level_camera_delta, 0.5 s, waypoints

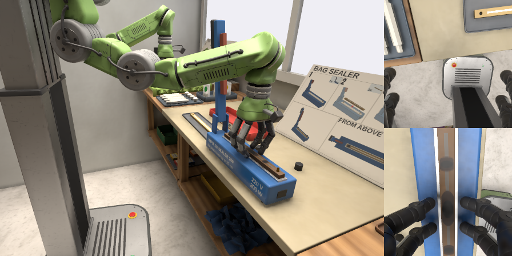R 168 300 571, 0 100 0, -92 0 -39, 30, tips 18 -23 147, 18 23 146, -18 23 146, -18 -23 146. L -115 212 1074, 0 100 0, 22 0 -97, 126, tips 18 74 147, 18 -74 147, -18 -74 147, -18 74 147. Base. Camera 381, 1 39 92, 100 -3 0

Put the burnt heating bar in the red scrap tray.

R501502499500500500490t500506500i500496500m500496500r500504500 L500500500500500500500 B500500500
